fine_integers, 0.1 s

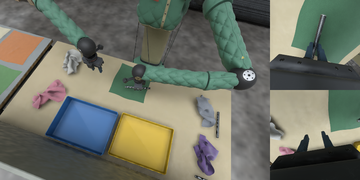R 637 -270 145, 0 0 -100, 1 100 0, 44. L 630 15 55, -1 0 -100, -96 -26 1, 16. Base. Camera 988 83 847, -39 -9 -92, -31 95 4
63659,-26980,14513,82,31376,-3,4382,63047,1500,5510,24923,-19014,-110,1566,0,0,0

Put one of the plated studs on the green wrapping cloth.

63662,-26966,14515,83,31372,-24,4382,63547,-1444,4870,23720,-20505,-140,0,6,-1,0
